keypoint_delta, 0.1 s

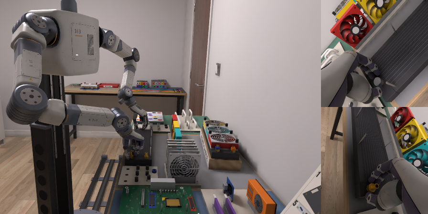R -117 454 998, 1 100 -1, 51 0 86, 21, tips 16 29 124, 24 65 125, 6 65 125, -10 41 61, -22 41 55. L -110 451 1393, 0 100 0, -97 0 25, 23, tips 15 -28 124, 24 -66 125, 6 -66 126, -10 -40 63, -22 -41 55. Base. Camera 1299, 1 22 97, 100 -3 0

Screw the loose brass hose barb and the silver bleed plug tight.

R499503500498499498502499506t500499500i500500500m500499500r500500502l501500502 L498500499504500492497500511t500500500i500500500m500500500r500500502l500500501 B500500500
